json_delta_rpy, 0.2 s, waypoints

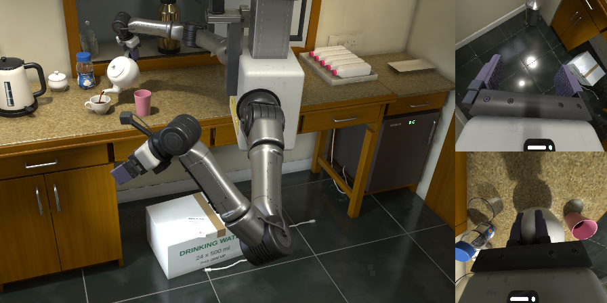R 458 -727 205, -22 -23 -95, -73 68 0, 17. L 395 456 427, 68 -31 -67, -46 -89 -5, 94. Base. Camera 303 1462 1130, -11 -83 -55, -99 10 5

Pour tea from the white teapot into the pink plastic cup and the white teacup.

{"right": {"position": {"x": 1.0, "y": -0.3, "z": 3.0}, "rotation": {"roll": 0.7, "pitch": -0.7, "yaw": 0.0}, "grip": 0.00}, "left": {"position": {"x": 0.5, "y": -0.6, "z": -0.1}}, "base": {"forward": 0.0, "left": 0.1, "turn_left": 0.0}}
